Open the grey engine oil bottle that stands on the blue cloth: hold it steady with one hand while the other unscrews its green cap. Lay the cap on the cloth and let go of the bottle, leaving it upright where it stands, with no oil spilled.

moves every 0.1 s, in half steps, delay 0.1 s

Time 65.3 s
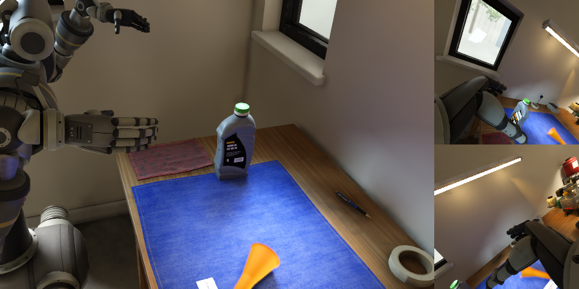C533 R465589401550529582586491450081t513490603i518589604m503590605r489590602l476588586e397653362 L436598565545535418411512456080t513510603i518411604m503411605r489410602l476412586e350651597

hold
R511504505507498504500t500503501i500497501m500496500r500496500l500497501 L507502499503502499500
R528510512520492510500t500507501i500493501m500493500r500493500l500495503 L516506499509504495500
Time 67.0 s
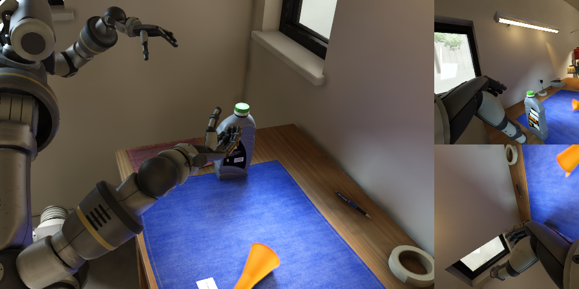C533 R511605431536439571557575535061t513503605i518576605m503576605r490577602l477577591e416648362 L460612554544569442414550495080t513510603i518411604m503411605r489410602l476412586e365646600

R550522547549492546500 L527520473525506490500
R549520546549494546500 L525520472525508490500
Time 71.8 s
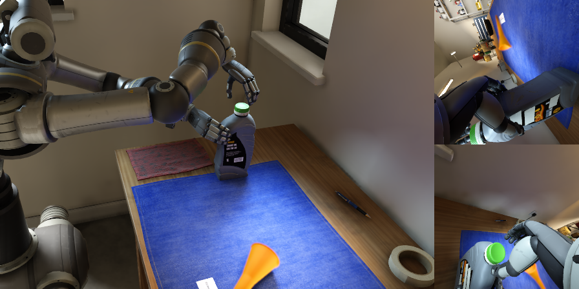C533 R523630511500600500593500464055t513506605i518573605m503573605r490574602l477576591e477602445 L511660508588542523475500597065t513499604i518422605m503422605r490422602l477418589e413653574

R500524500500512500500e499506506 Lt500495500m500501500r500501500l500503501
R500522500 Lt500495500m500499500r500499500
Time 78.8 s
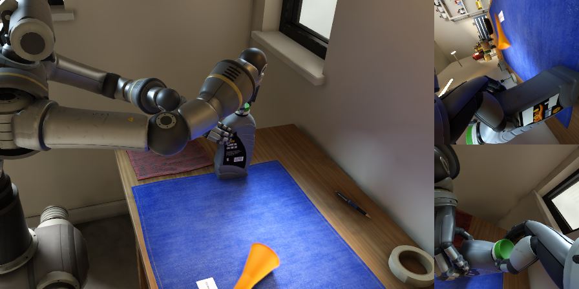C533 R524637511500600500496500600036t513518604i519566605m505567605r490562602l477574592e478613431 L512661509588542523474501597051t511489604i518425606m503425605r489425602l476426592e413654574

R501502503500424500500i500495499r500499500 Lt500480496m501505500l501501500
R501502503500454500500
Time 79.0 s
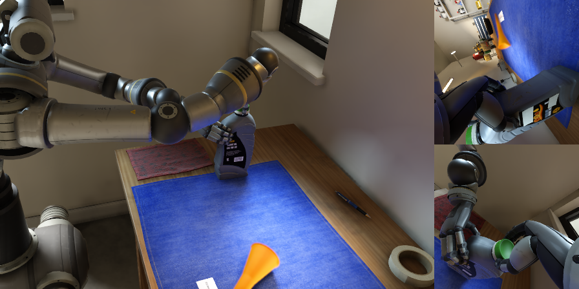C533 R524637511500600500466500594036t513518604i518566605m505567605r490561602l477574592e477612440 L512661509588542523474501597051t511489604i517425606m503425605r489425602l477425592e413654574

R499502502500482500500 Li501508500l499501500
Lt500480497
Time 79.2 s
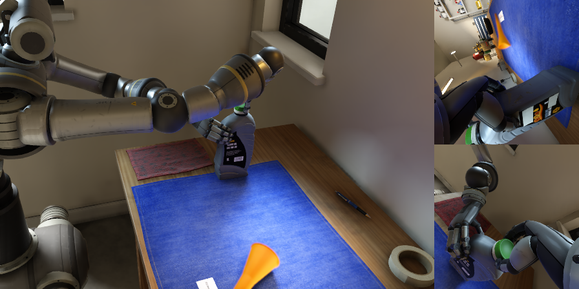C533 R524637511500600501454500589036t513518604i519566605m505567605r490561602l477574592e477609447 L512661509588542523474501597051t511489604i517425606m503425605r489425602l477426592e413654574

Ll499501500
Rt499512498i500496500m500495499r500501500 Lt501481497l500502500
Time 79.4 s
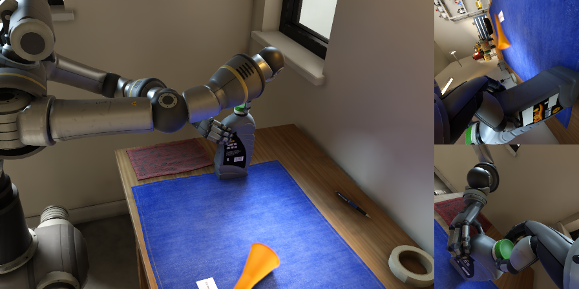C533 R524637511500600501453500588036t513518604i519566605m505567605r490561602l477574592e477609447 L512661509588542523474501597051t511489604i517425606m503425605r489425602l476426592e413654574

R501502503499504502500t500504500i500499500m500498500
R501502503499510502500t500499500i500501500m500501500
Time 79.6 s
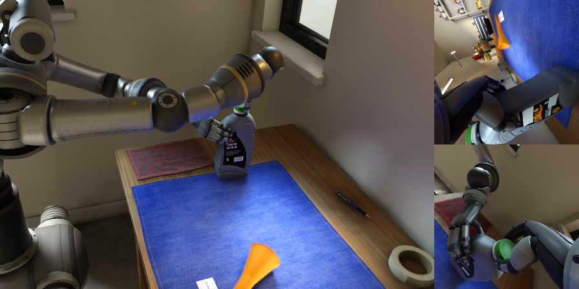C533 R524637511500600501453500588037t513517604i519566605m505567605r490562602l477574592e477609447 L512661509588542523474501597051t512489605i517425606m504425605r489425602l476426591e413654574

R502502501500530500500l500501500e505508453
R500502500500554500500t499500500i500501500m500501500r500501500
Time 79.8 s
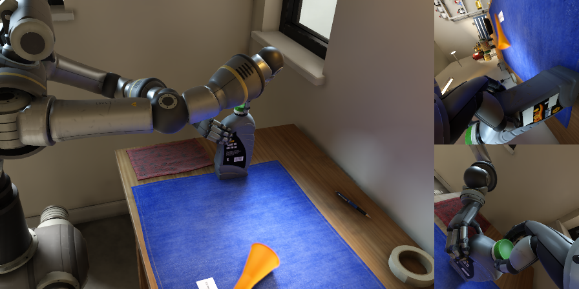C533 R524637511500600500458500591039t513515604i519567605m505567605r490562602l477574592e477610447 L512661509588542523474500597051t512489605i517425606m504425605r489425602l476426591e413654574

R499502497500578500500i500501500m500502500r500502500l500502499
R499502502500592500500t500498500i500503500m500504500r500503500l500503499
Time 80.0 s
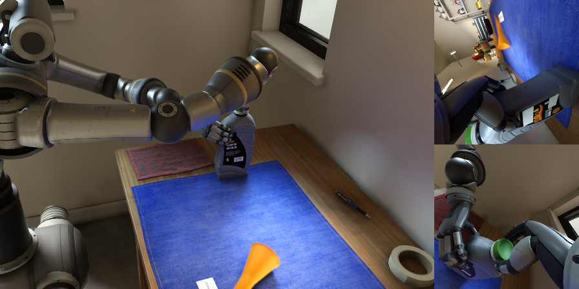C533 R524637511500600500480500598041t511514604i519567605m505568605r490563602l476575592e477611439 L512661508588542523474500597051t512489605i517425606m504425605r489425602l476426591e413653574

R499502502500598500500t502494500i500505500m500505500r500507500l500505498
R499500502502598501500t502493500i499503500m499502500r500507500 Lt502480496i501507500
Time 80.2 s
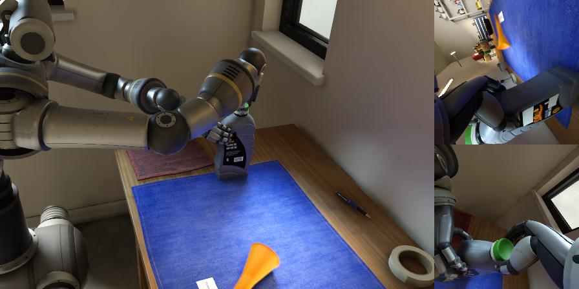C533 R524637511501600499515501599044t511513604i519569605m505571605r490565602l477576592e478613430 L512661508588542523474500597051t512489605i517425606m504425605r489425602l476426591e413653574

R500500500502598501500i499501500m499500500l500503499
R500500500502600501500t500498500m499499500l500501500e500494500
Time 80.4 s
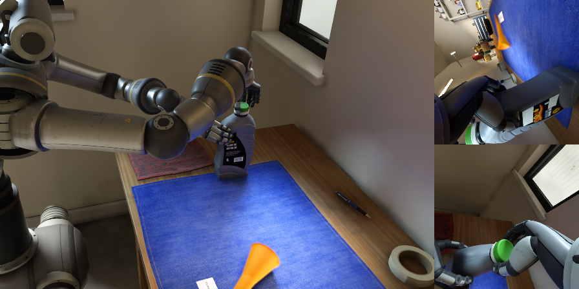C533 R524637511500600500549500587051t513509604i519571605m504572605r490570602l477578591e477612425 L512661508588542523474500597051t512489604i518425606m504425606r489424602l476426591e413653574

R500500500502604501500
R501500503503606499500m500499500l500499501
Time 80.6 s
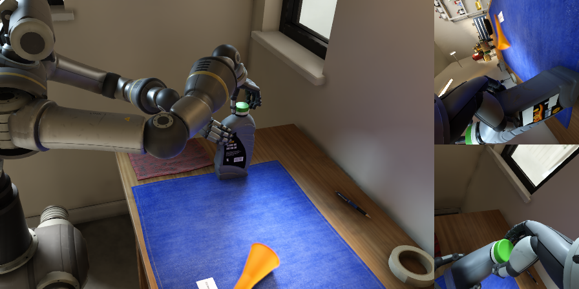C533 R524637511500600500577500564051t513507604i518571605m504572605r490571602l477578590e477611424 L512661508588542523474500597051t512488604i518425605m504424606r489424602l476426591e413653574

R501500503501606498500l500498501
R501500503500606500500l500497501e500472572
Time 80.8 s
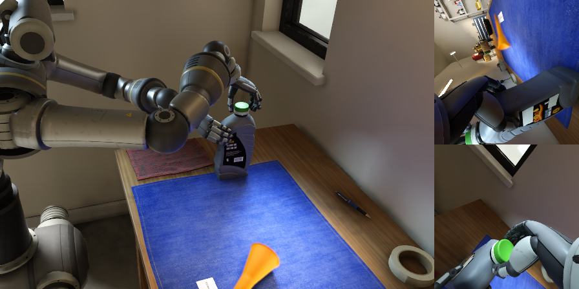C533 R524637511500600500595500530051t513507604i518571605m504571605r490571602l477577591e477610428 L512661508588542523474500597051t512488604i518425605m504424606r489424602l476426591e413653574

R502500501500600500500
R503498499500590500500 Lt503481497i500508500m500506499
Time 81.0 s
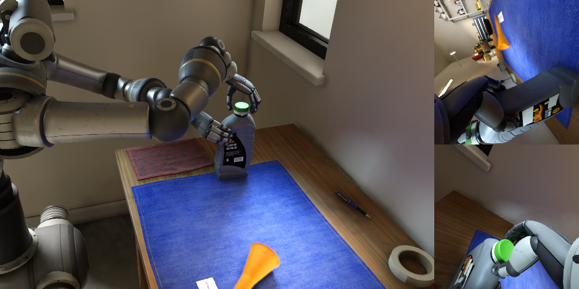C533 R524637511500600500600500492051t513507604i518571605m504571605r490571602l477575592e478608435 L512661508588542523474500597051t512488604i518425605m504424606r489424602l476426591e413653574

R500502500500562500500l500499500
R500500500500528500500
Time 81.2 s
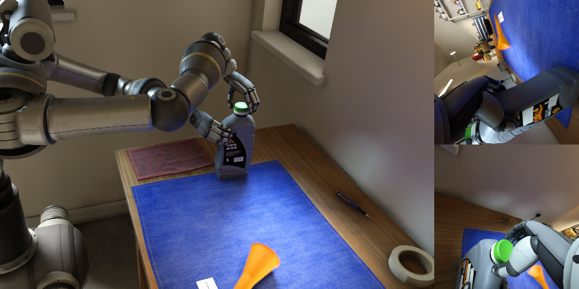C533 R524637511500600500593500463051t513507604i518571605m504571605r490571602l477575592e477606443 L512661508588542523474500597051t512488604i518425605m504424605r489424602l476426591e413653574

Rl500498500
R500500500500500500500
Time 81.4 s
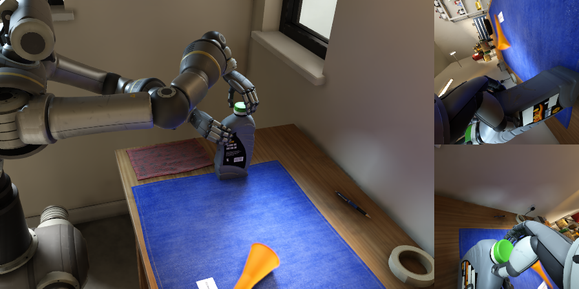C533 R524637511500600500590500457051t513507604i518571605m504571605r490571602l477574592e477606447 L512661508588542523474500597051t512488604i517425605m504425605r489424602l476426591e413653574

hold
R501500503t500504500i499496500m500496500r500496500l500497500
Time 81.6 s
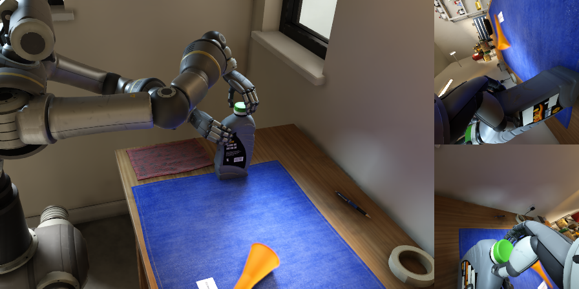C533 R524637511500600500590500457051t513507604i518571605m504571605r490571602l477573592e477606447 L512661508588542523474500597051t512488604i517425605m504425605r489424602l476426591e413653574

R505496503t500505500i499495500m500495500r500495500l500495500
R505496503t500505500i500495500m500495500r500495500l500495500
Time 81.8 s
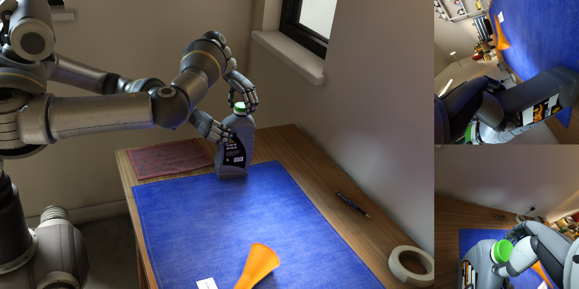C533 R524637511500600500590500457047t513509605i518569605m504569605r490569602l477571592e476606447 L512661508588542523474500597051t512488604i517425605m504425605r489424602l476426591e413653574

R503498504500498500500t500504500i500495500m500495500r500495500l500495500
Rt500504500i500495500m500495500r500495500l500495500
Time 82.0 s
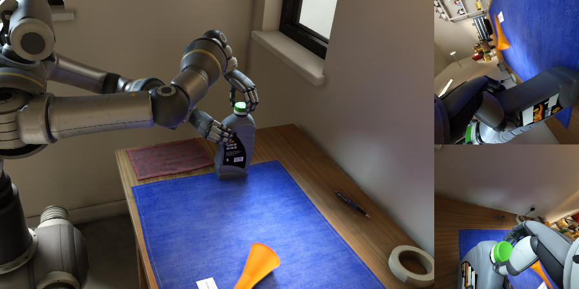C533 R525636512500600500590500457041t513512605i518566605m504566606r490566602l477567592e476606448 L512661508588542523474500597051t512488604i517425605m504424605r489424602l476426591e413653574

R502500501500498500500t500504500i500495500m500495500r500495500l500495500
R500500500500482500500t500499500i500498500m500500499r500495500l500495500e503494481
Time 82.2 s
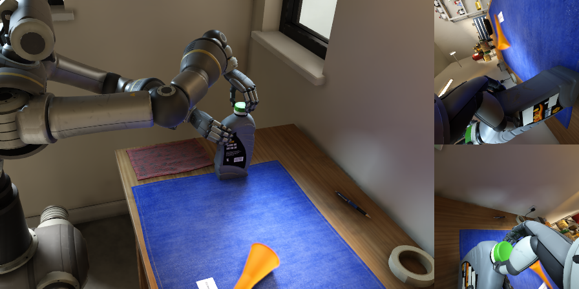C533 R525636512500600500591500458039t513513605i518563605m504564606r490562602l477564592e476606448 L512661508588542523474500597051t512488604i517425605m504425605r489424602l476426591e413653574

R500500500500458500500t500507499i500498500m500498499
R501500498500432500500t500515498i500494499m500497499
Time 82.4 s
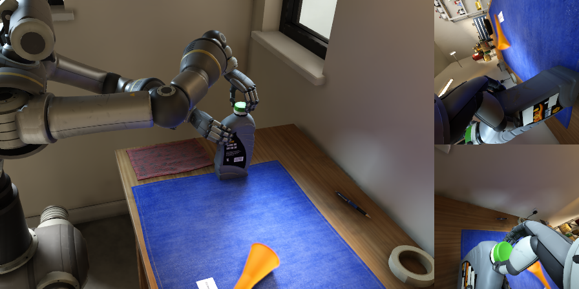C533 R525636512500600500594500466039t513512605i518563605m504564605r490559602l477561592e477605446 L512661508588542523474500597051t512488604i517425605m504425605r489424602l476426591e413653574

R503502499499408502500t499514498i500495499
R501502498499396502500t499515497i500494499m500495499e503512421 Lt504481497m500506500l499502501
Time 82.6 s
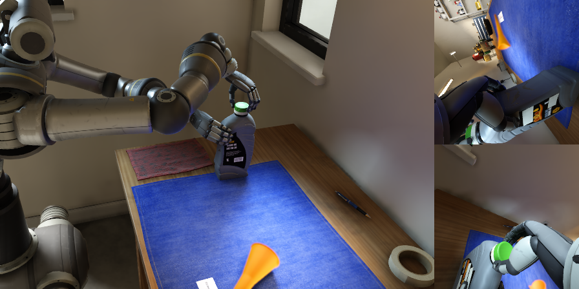C533 R525636512500600500600500493037t514514605i518562605m503564605r490558602l477560592e477606440 L512661508588542523474500597051t512488604i517425605m504424605r489424602l476426591e413653574

R501502498500394500500t499516497i500494499
R503502499500394500500t499518497i500493499m500495499
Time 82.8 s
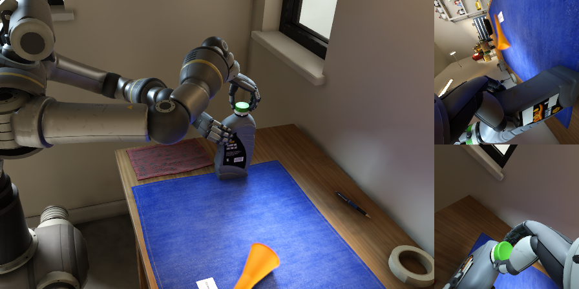C533 R524636512500600500595500532036t514514605i518562605m503563605r490558602l477560592e478607432 L512661508588542523475500597051t512488604i517425605m503424605r489424602l476426591e413653574

R504502500500396500500
R504500500502398501500
